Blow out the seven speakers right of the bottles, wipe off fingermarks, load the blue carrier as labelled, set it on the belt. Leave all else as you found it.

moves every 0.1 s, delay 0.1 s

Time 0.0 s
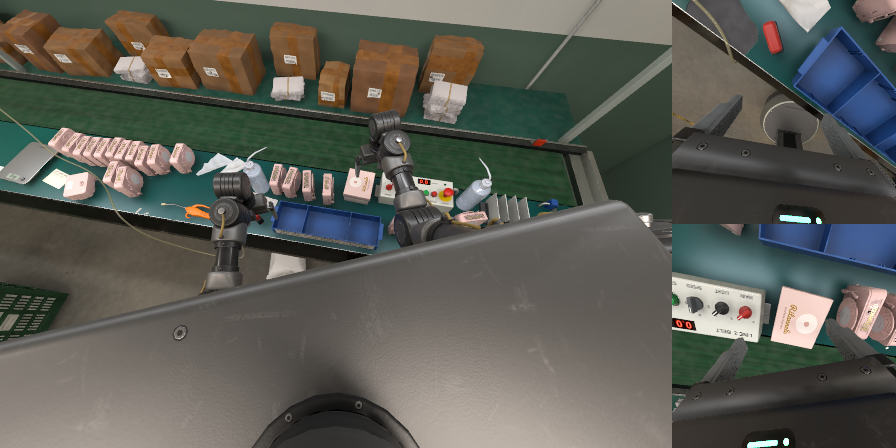C566 R534673379500600500403500476110e551627304 L432679331500600500597500524110e435636254 E487566

hold
E507490
E522466
E540439
E550423
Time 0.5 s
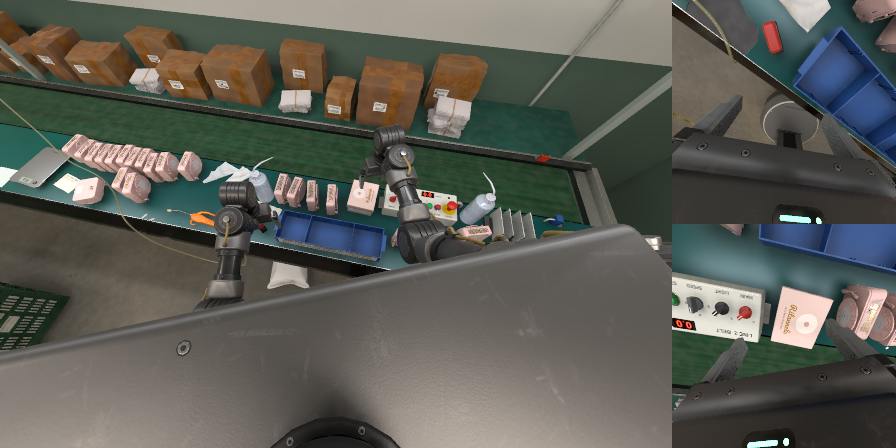C562 R541674376500600500402500480110e554628300 L437680333500600500598500520110e436637256 E489562

E546429
hold
hold
hold
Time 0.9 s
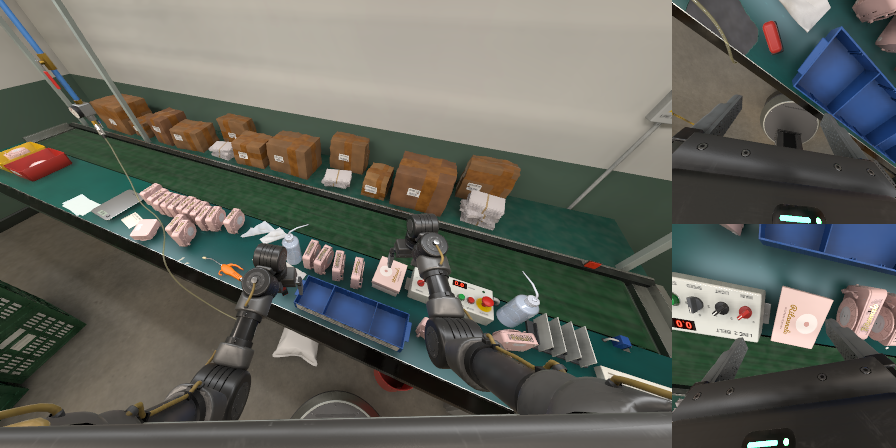C547 R565678363500600500400500498110e565633285 L455685339500600500600500502110e441642263 E499547

hold
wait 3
E496499
E478498
E448497
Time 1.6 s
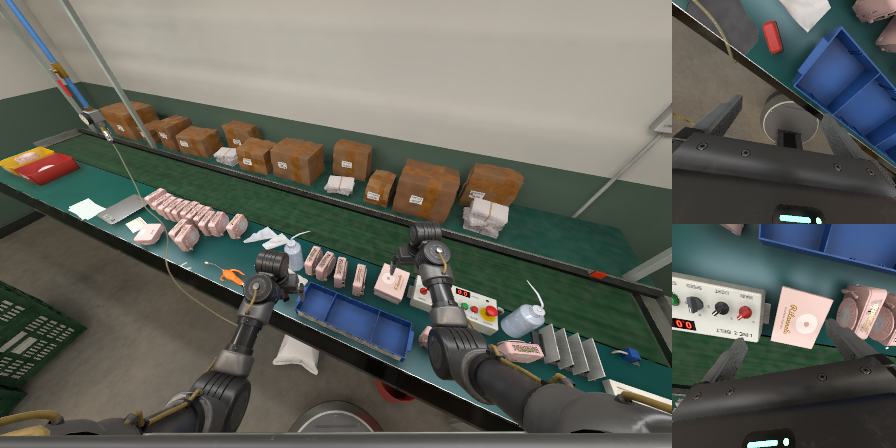C546 R565679362500600500400500498110e565634285 L455685338500600500600500502110e441642263 E499546

E413495
E384494
E368493
E368493
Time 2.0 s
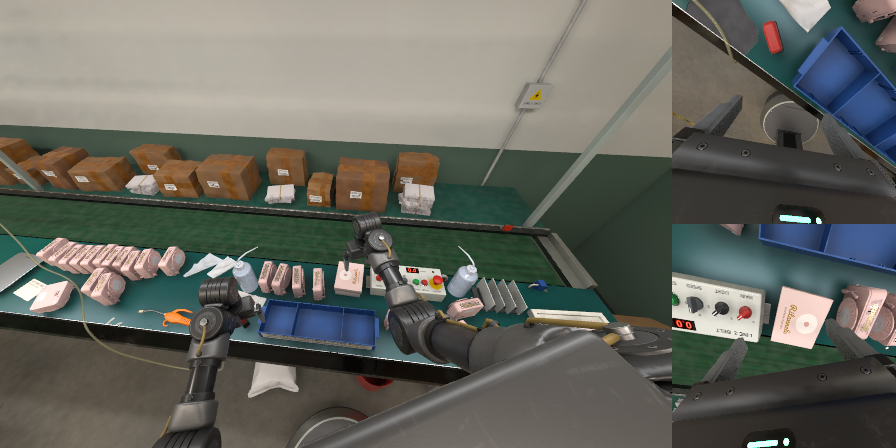C545 R513679376500600500407500462110e541634304 L419686314500600500593500538110e434643239 E478545

E384494
E413495
hold
hold
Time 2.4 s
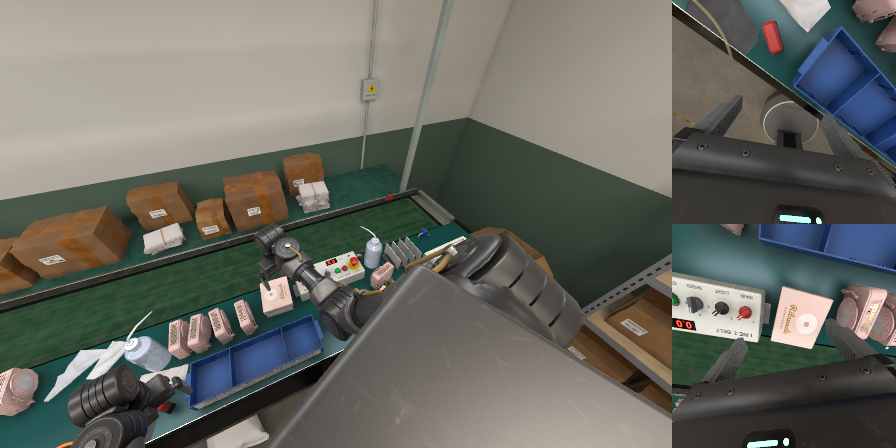C543 R445680365500600500435500424110e503634314 L390686268500600500565500576110e437643207 E451543

hold
hold
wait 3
E503500
E522501
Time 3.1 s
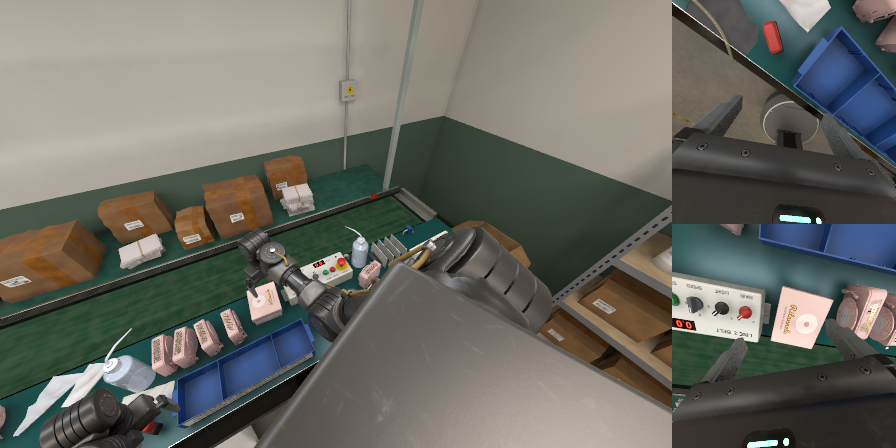C543 R439680363500600500439500421110e499635314 L388686262500600500561500579110e438643204 E448543

E552503
E587505
E615507
E632507
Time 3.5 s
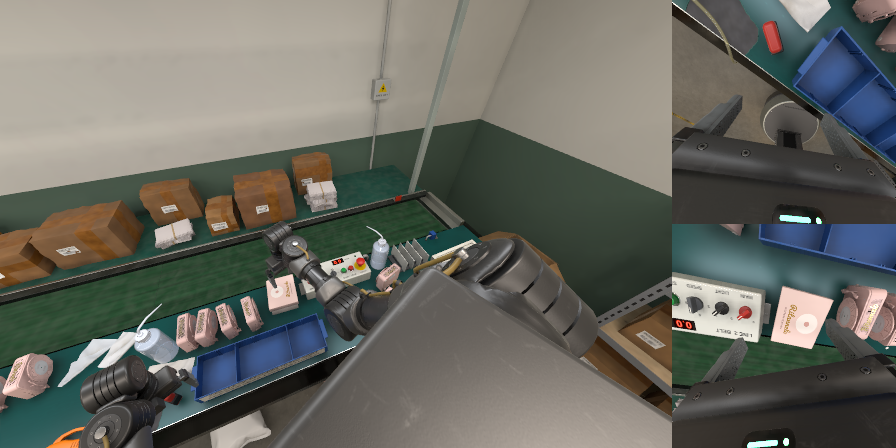C543 R462680371500600500426500433110e513634313 L395686281500600500574500567110e434643215 E458544

E632507
E617506
E588505
hold
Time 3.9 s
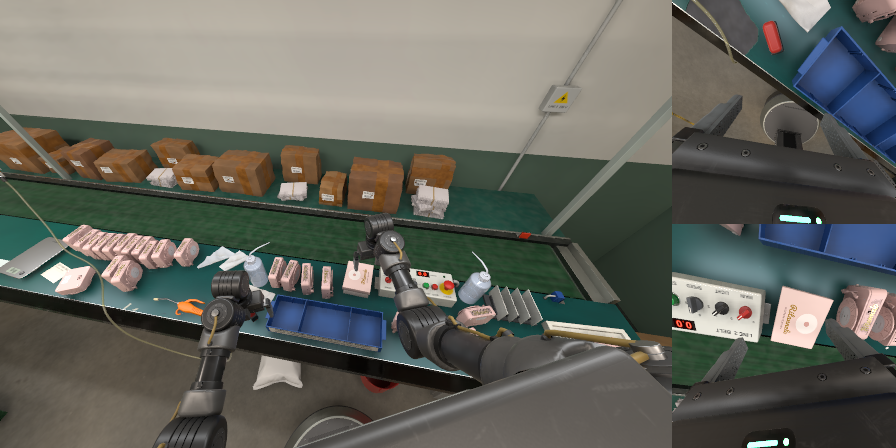C545 R542679371500600500402500481110e555634295 L438686329500600500598500519110e437643252 E490545

hold
hold
hold
hold
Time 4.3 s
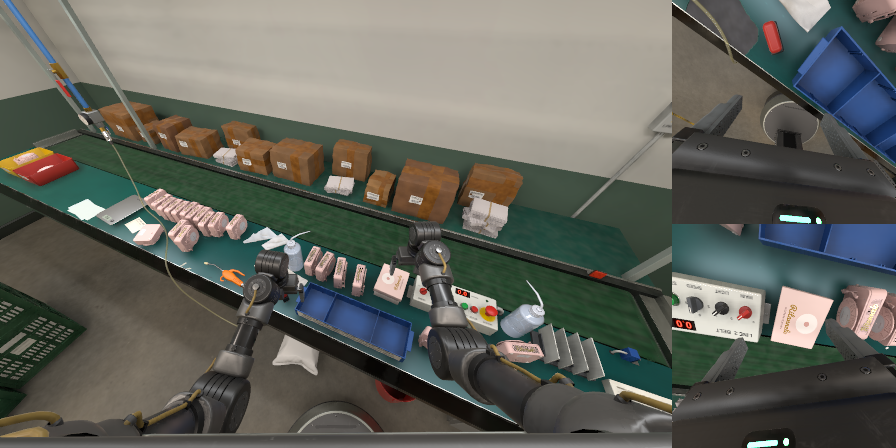C546 R566679362500600500400500499110e565634285 L456685339500600500600500501110e442642263 E500546

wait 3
R499499502
R498497505502499499500
R495495509504497497500
R493493513506496496500
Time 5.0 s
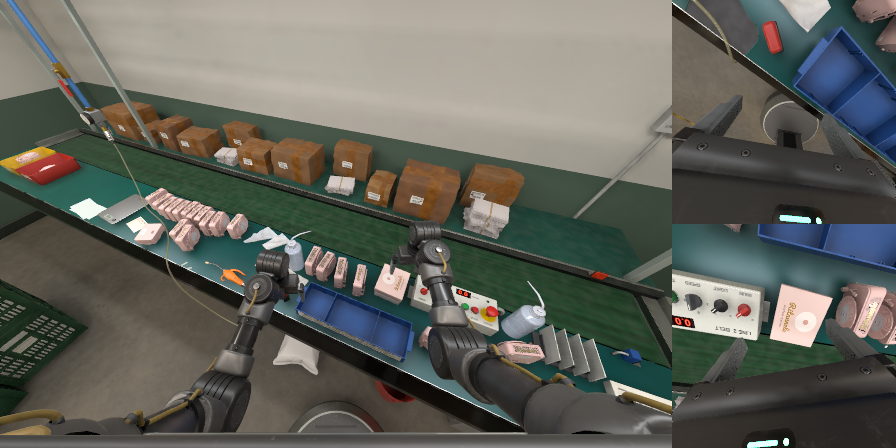C546 R566678363501600502400501498110e566633285 L456685339500600500600500501110e442642263 E500546

R490490518508495495500
R486488521510494494500
R482486524512492493500
R477484526514490493500
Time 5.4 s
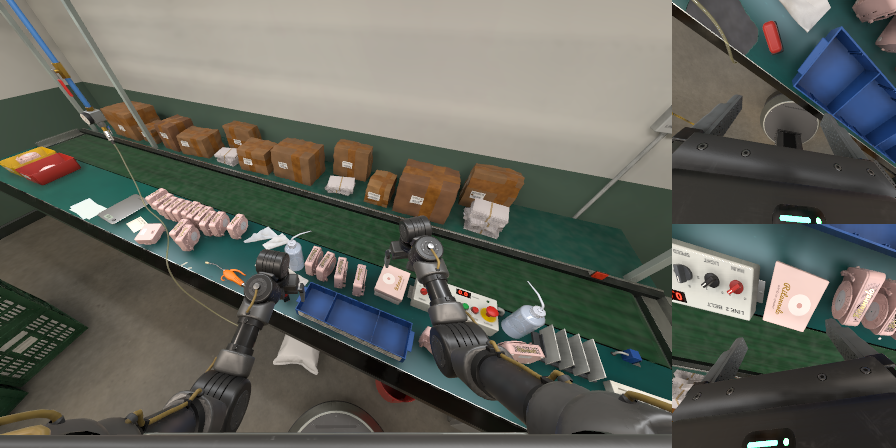C546 R561674371508599514401509491110e567632287 L456685339500600500600500501110e442642263 E500546

R470483526515488494500
R465484524515487495500
R459485521515485495500e508493509
R453485518516482495500e511492510
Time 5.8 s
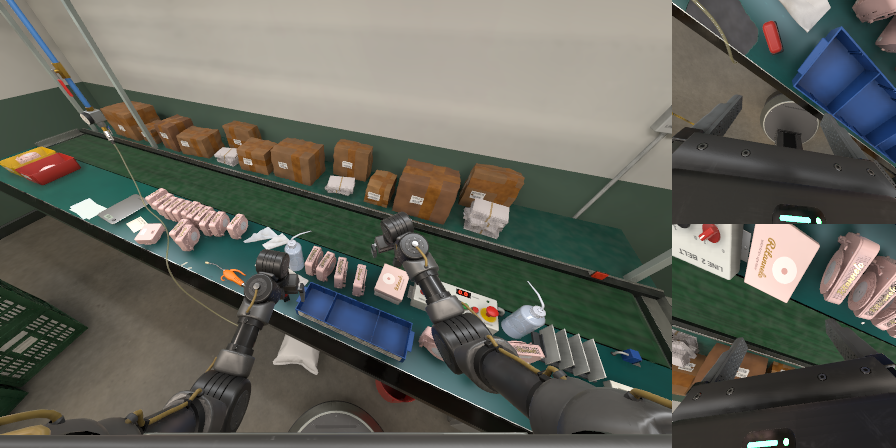C546 R548667381512593536405521478110e569630289 L456685339500600500600500501110e442642263 E500546

R451486513516479496500e514491510
R451485508516473496500e520489512
R460485500514467494500e531483515
R473489490510463492500e539478517
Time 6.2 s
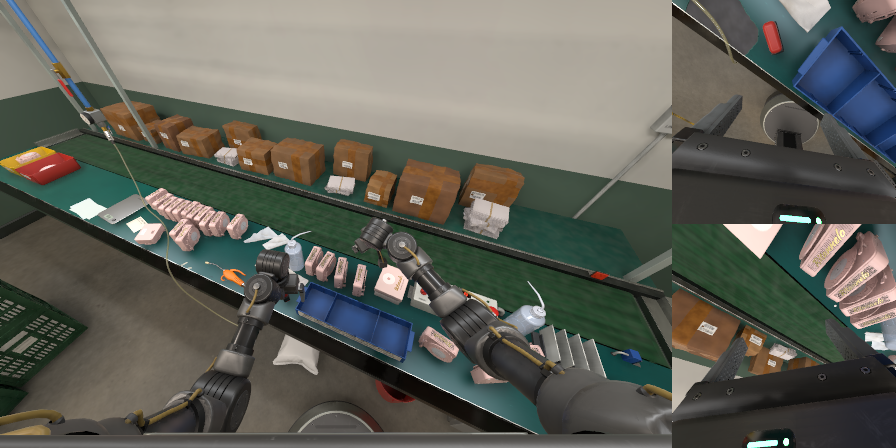C546 R529661385503581558418535455110e575626294 L456686339500600500600500501110e442642263 E500546

R488495479505462490500e543472518
R498495472501458486500e545463522
R503486475500456483500e542451528
R503474484501457483500e534443531
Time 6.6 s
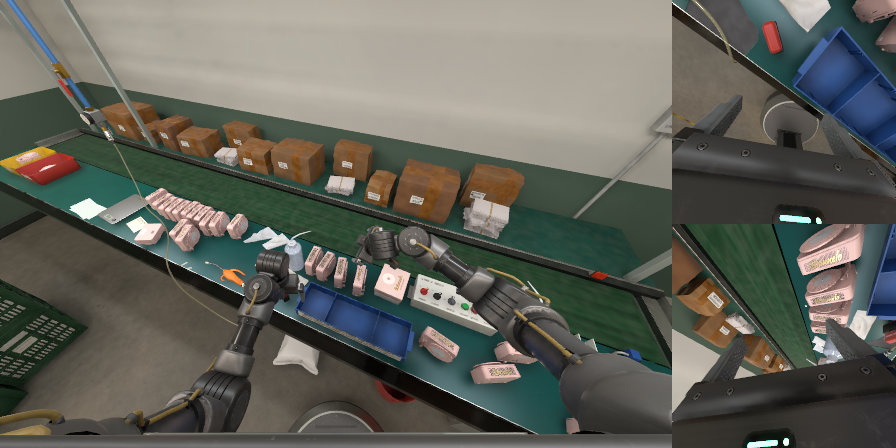C546 R523658377483578560461550423110e591615302 L456685339500600500600500501110e441642263 E500546

R503468490502461484500e526439530
R507468491502464484500e522438526
R516471488501466483500e521438520
R526475485499468483500e521437514
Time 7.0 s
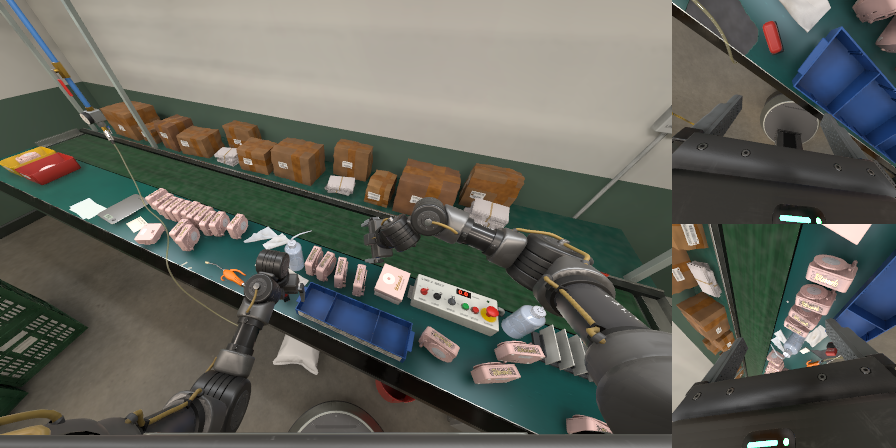C546 R526647372472582550517556419110e603592313 L456685339500600500600500501110e442642263 E500546

R534478482496472483500e522440508
R541479480495475483500e519440504
R545481478493478483500e518444500
R548482476492481484500e519449495
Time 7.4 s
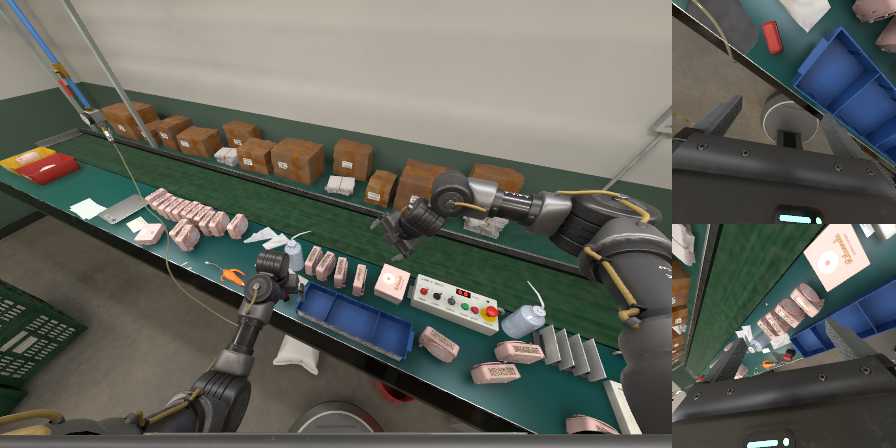C546 R540639365476590536558543431110e611568317 L456685339500600500600500501110e442642263 E500546

R549482475491484486500e518453491
R548482474490487488500e515456490
R546482474490489489500e515460488
R543483475491491491500e513465487
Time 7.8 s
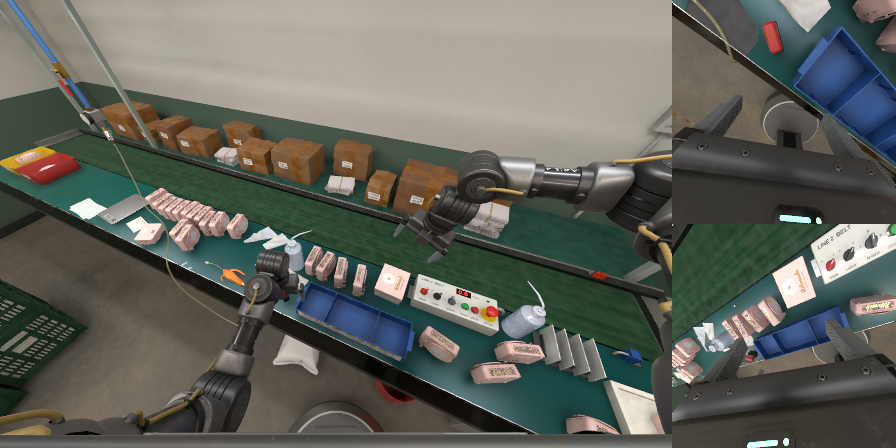C546 R560632355487597520577522441110e619549314 L456685339500600500600500501110e442642263 E500546

R538483475491492492500e511468487
R534485477491494494500e510473487
R528487479492496495500e509478488
R524488482493497496500e506481490
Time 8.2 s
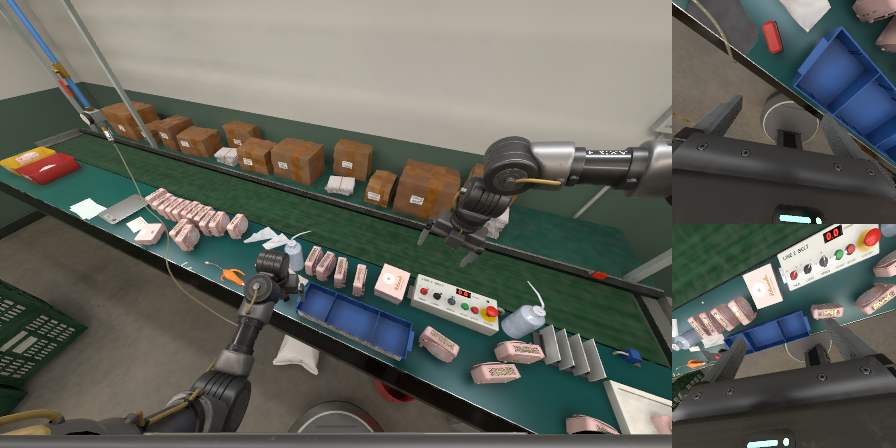C546 R575626345496600508584508447110e624536309 L456685339500600500600500501110e442642263 E500546

R518491484495498497500e505487492
R514493488496498498500e503491494
R508496493497499499500
R504498497
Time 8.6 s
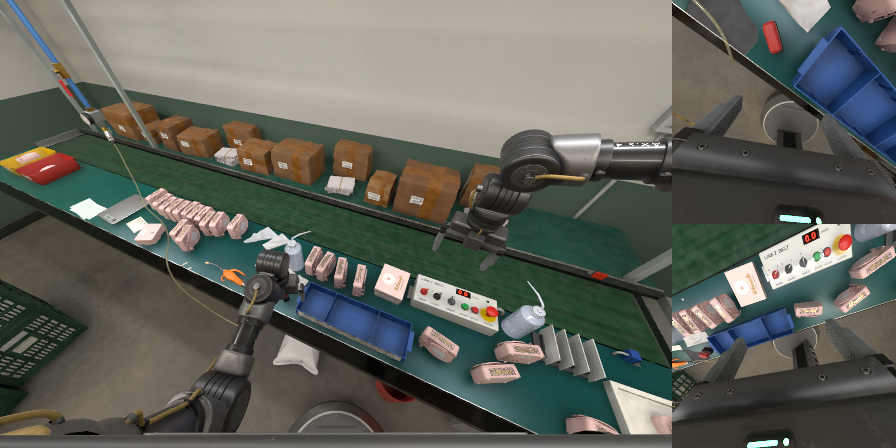C546 R582623339500600501586501449110e627531305 L456685339500600500600500501110e442642263 E500546

hold
R500499500
hold
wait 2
L499500500
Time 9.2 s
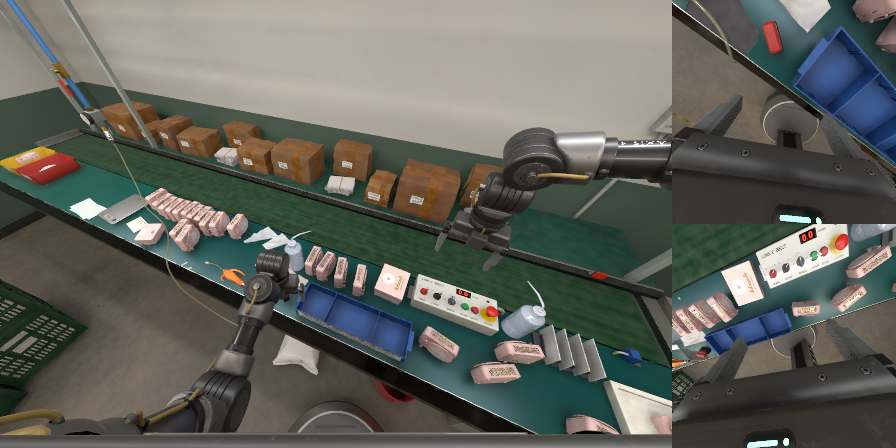C546 R583622339500600500586500449110e628530304 L456685339500600500600500501110e442642263 E500546

L496500502501500501500
L492500504502499503500
R499500500 L487500507503498505500
L484499511505499507500e487499504
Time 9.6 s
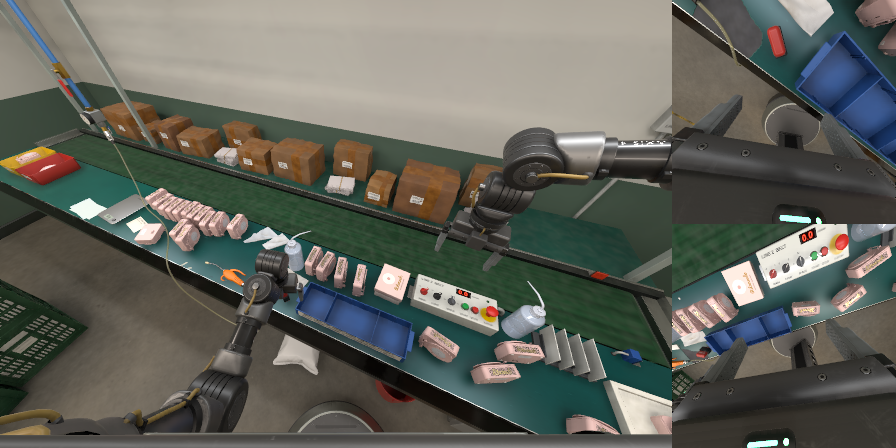C546 R583622339500600500586500449110e627530304 L454685340497600502600503502110e440642264 E500546

L482495518508501508500e484498507
L483487531513505508500e478495513
L490473550521512509500e470490523
L502457566527522509500e465483533
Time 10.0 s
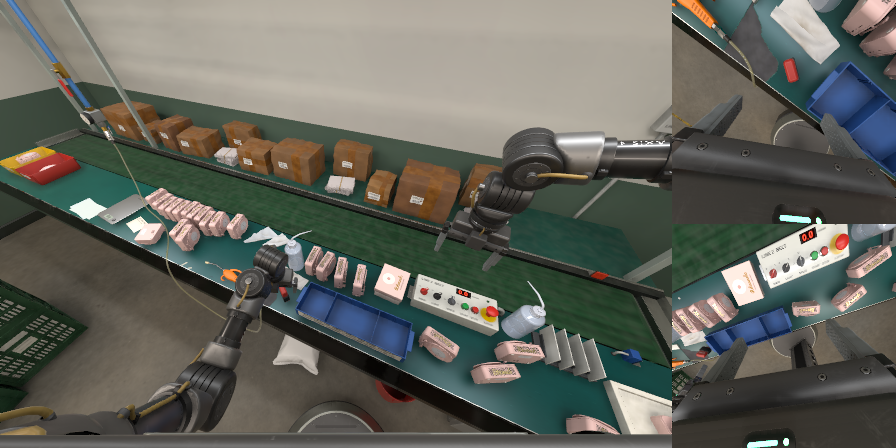C546 R582622339500600500586500449110e627530305 L447682349486598516599514499110e433641267 E500546

R500500500 L516444572529531508500e463476540
L527438566528538508500e462470543
L534439553525542509500e460464543
L535447535521544510500e458459540
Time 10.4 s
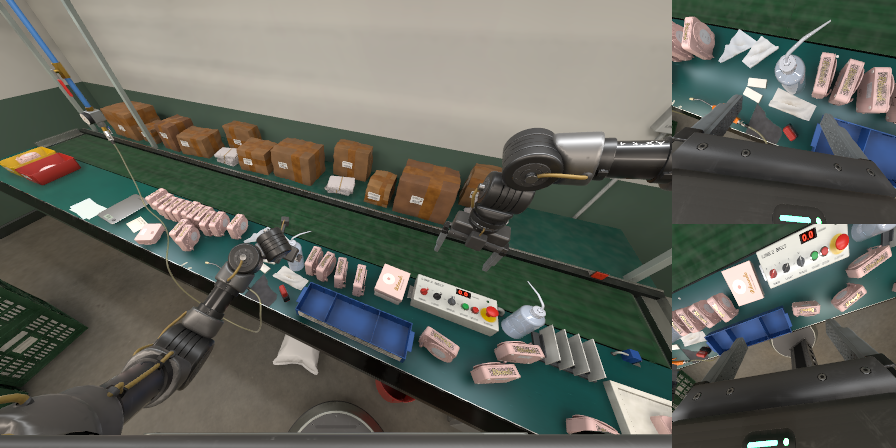C546 R582622339500600500586500449110e627530304 L454660376492582557588533466110e418632282 E500546

L532457518515545511500e457453538
L526468503509546514500e459448536
L520474492505546516500e463443533
L516479484503545518500e469442529
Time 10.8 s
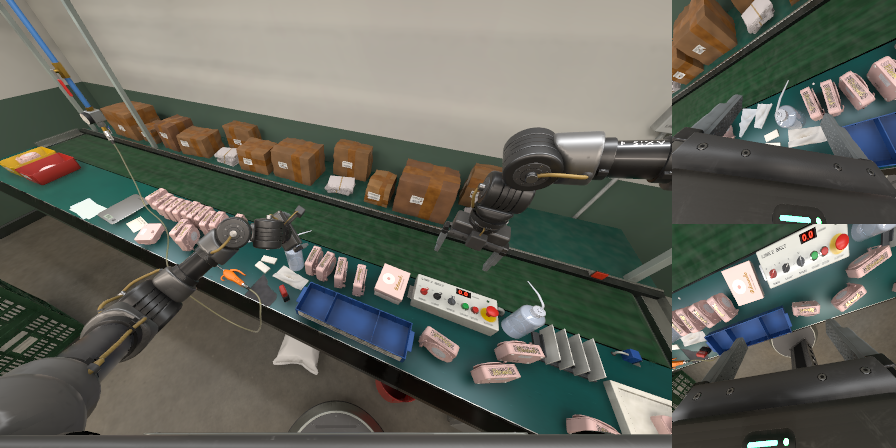C546 R582622339500600500586500449110e628530305 L466644383518570568547555431110e401614298 E500546

L511481479502545519500e473440525
L503486474500543520500e477441521
L493488471498539520500e479440517
L484491470497534519500e482441513
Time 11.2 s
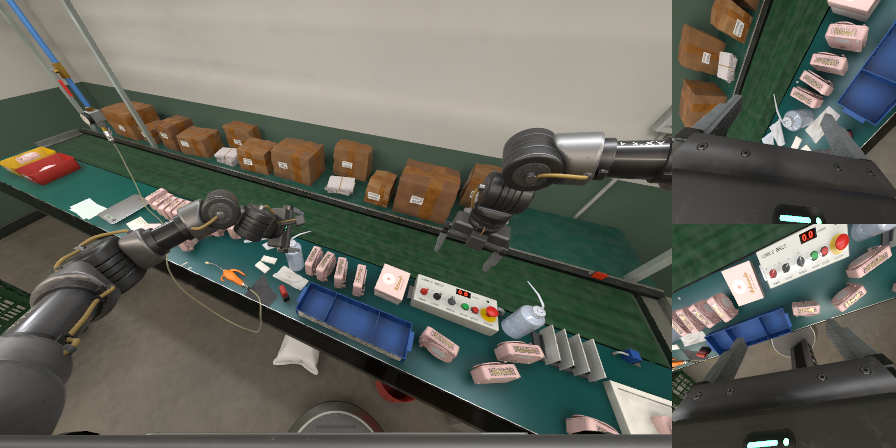C546 R582622339500600500586500449110e627530305 L469638374535577553484560422110e390591308 E500546

L476490472496529518500e484442509
L469491472494525518500e487445506
L463490472493522518500e489445503
L459490473493518517500e490451499
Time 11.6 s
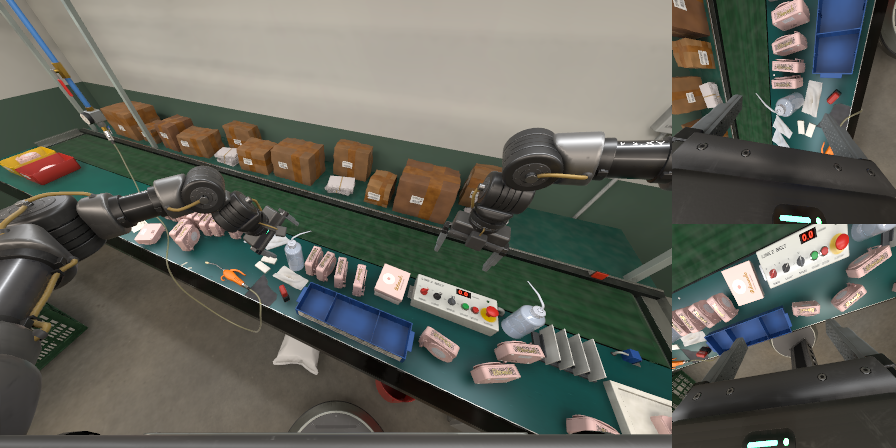C546 R583622339500600500586500449110e628530305 L458634363531589534442546433110e383568312 E500546

L456489473492515516500e491452496
L455489473491513514500e490456493
L455488474491510513500e490461491
L458488476491508511500e494464491
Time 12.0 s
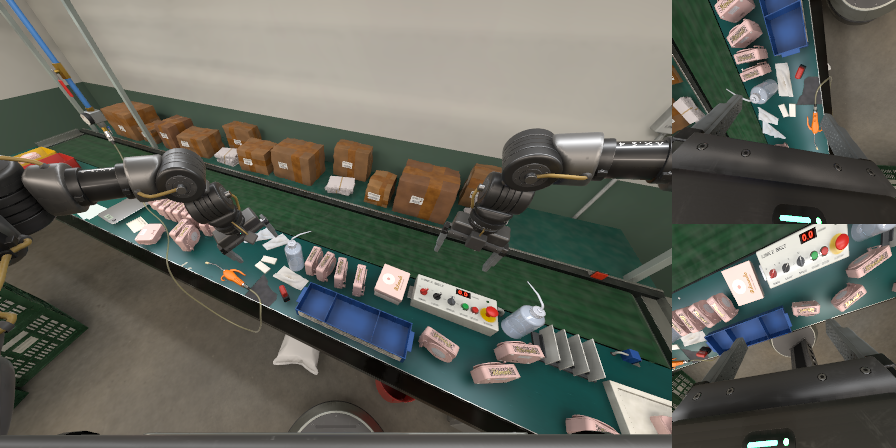C546 R582623339500600500586500449110e627531305 L440630352517597519423525442110e378549310 E500546

L462488477491506510500e493467490
L466488479492505508500e494473490
L472489481493504507500e494480491
L476491483494503505500e496483492
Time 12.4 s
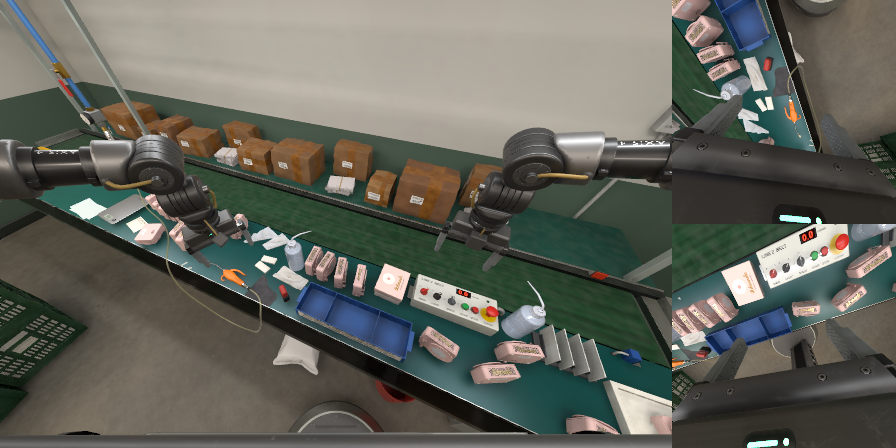C546 R582622339500600500586500449110e627530305 L425625342505600507416508446110e375536305 E500546

L481493486495501504500e497484493
L487495491496501503500
L493497495
L497498498
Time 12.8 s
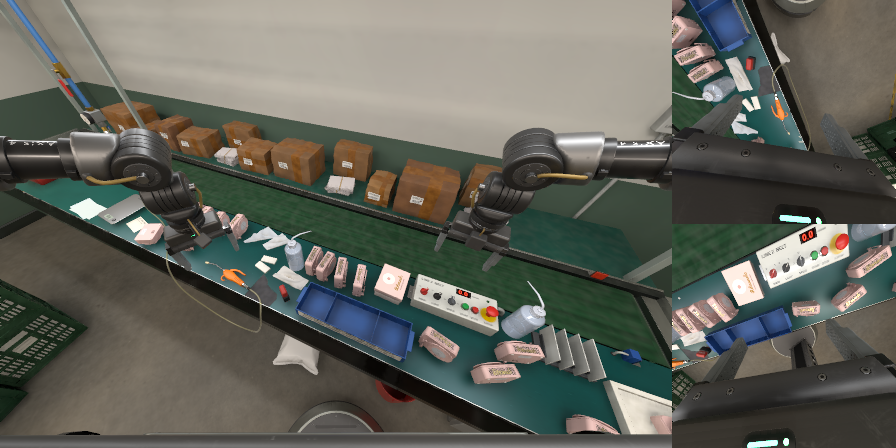C546 R583622339500600500586500449110e628530305 L418623337500600500415500448110e374530303 E500546

hold
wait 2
R500501500 L501501500
R500505500e499504501 L501506500e501505501
R500512500e499511501 L500512500e501511500
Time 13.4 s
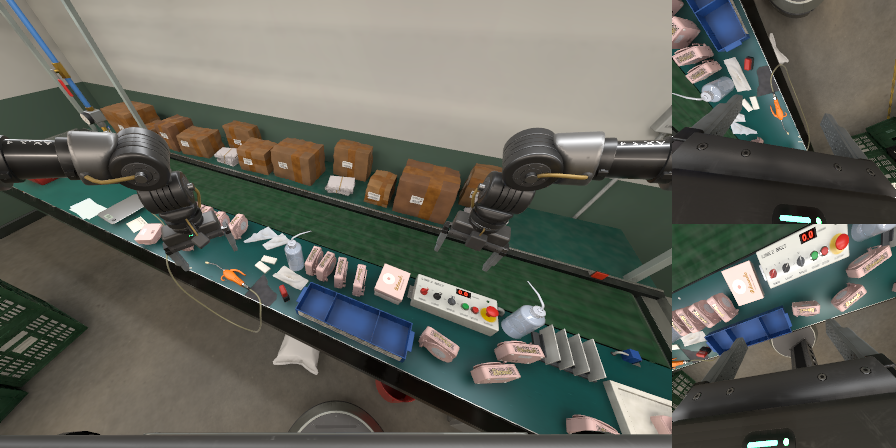C546 R583622339500600500586500449110e628530305 L417622337500600500415500448110e373530302 E500546

R500519500e499518500 L500519500e500518500
R500524500e500523501 L500524500e500523500
R500526500e500524501 L500526500e500525501
R500524500e500523501 L500524500e500523501
